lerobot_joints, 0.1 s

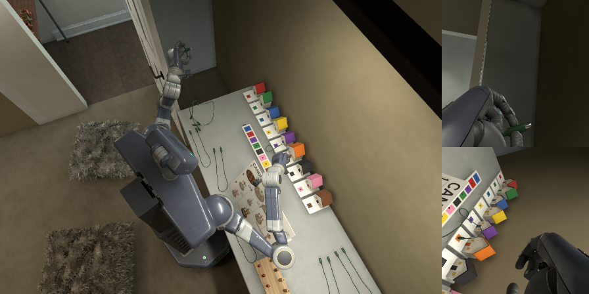R joints 67 78 -73 121 60 -66 -21, 497 -214 353, 56 -33 -76, 50 87 -1, 12, tips 17 28 106, 17 66 108, 6 44 74, -10 40 66, -21 39 60. L joints 51 77 -21 123 0 -103 61, 440 429 662, 87 30 -38, -3 -75 -66, 1, tips 17 -34 106, 19 -56 108, 6 -45 63, -10 -43 56, -22 -42 51. Torso joints 619. Base. Camera -48 -436 1607, 26 36 -89, 77 -64 -3
{"right_j1.pos": 66.7, "right_j2.pos": 77.7, "right_j3.pos": -72.8, "right_j4.pos": 121.2, "right_j5.pos": 60.1, "right_j6.pos": -66.5, "right_j7.pos": -21.4, "right_grip.pos": 12, "right_thumb_x.pos": 17.3, "right_thumb_y.pos": 28.1, "right_thumb_z.pos": 106.1, "right_index_x.pos": 17.4, "right_index_y.pos": 65.5, "right_index_z.pos": 108.0, "right_middle_x.pos": 6.0, "right_middle_y.pos": 43.8, "right_middle_z.pos": 74.3, "right_ring_x.pos": -9.8, "right_ring_y.pos": 40.2, "right_ring_z.pos": 66.1, "right_little_x.pos": -21.2, "right_little_y.pos": 39.0, "right_little_z.pos": 59.6, "left_j1.pos": 51.5, "left_j2.pos": 76.9, "left_j3.pos": -21.5, "left_j4.pos": 122.6, "left_j5.pos": 0.3, "left_j6.pos": -102.7, "left_j7.pos": 61.4, "left_grip.pos": 1, "left_thumb_x.pos": 17.2, "left_thumb_y.pos": -34.5, "left_thumb_z.pos": 106.0, "left_index_x.pos": 18.9, "left_index_y.pos": -56.1, "left_index_z.pos": 108.2, "left_middle_x.pos": 6.4, "left_middle_y.pos": -44.7, "left_middle_z.pos": 63.0, "left_ring_x.pos": -10.4, "left_ring_y.pos": -43.1, "left_ring_z.pos": 55.7, "left_little_x.pos": -22.0, "left_little_y.pos": -41.7, "left_little_z.pos": 51.0, "t1.pos": 618.7, "forward.pos": 0.0, "left.pos": 0.0, "turn_left.pos": 0.0}

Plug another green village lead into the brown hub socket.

{"right_j1.pos": 66.7, "right_j2.pos": 77.6, "right_j3.pos": -72.7, "right_j4.pos": 121.3, "right_j5.pos": 60.1, "right_j6.pos": -66.4, "right_j7.pos": -21.4, "right_grip.pos": 12, "right_thumb_x.pos": 16.8, "right_thumb_y.pos": 28.0, "right_thumb_z.pos": 106.3, "right_index_x.pos": 17.2, "right_index_y.pos": 65.6, "right_index_z.pos": 108.0, "right_middle_x.pos": 5.9, "right_middle_y.pos": 43.8, "right_middle_z.pos": 74.5, "right_ring_x.pos": -9.9, "right_ring_y.pos": 39.5, "right_ring_z.pos": 65.9, "right_little_x.pos": -20.9, "right_little_y.pos": 39.1, "right_little_z.pos": 60.1, "left_j1.pos": 51.5, "left_j2.pos": 77.0, "left_j3.pos": -21.4, "left_j4.pos": 122.7, "left_j5.pos": 0.3, "left_j6.pos": -102.7, "left_j7.pos": 61.4, "left_grip.pos": 0, "left_thumb_x.pos": 16.9, "left_thumb_y.pos": -39.5, "left_thumb_z.pos": 104.1, "left_index_x.pos": 19.6, "left_index_y.pos": -51.0, "left_index_z.pos": 106.1, "left_middle_x.pos": 6.4, "left_middle_y.pos": -44.8, "left_middle_z.pos": 63.7, "left_ring_x.pos": -10.6, "left_ring_y.pos": -43.4, "left_ring_z.pos": 55.5, "left_little_x.pos": -21.5, "left_little_y.pos": -41.3, "left_little_z.pos": 51.3, "t1.pos": 618.7, "forward.pos": 0.1, "left.pos": 0.0, "turn_left.pos": -0.1}
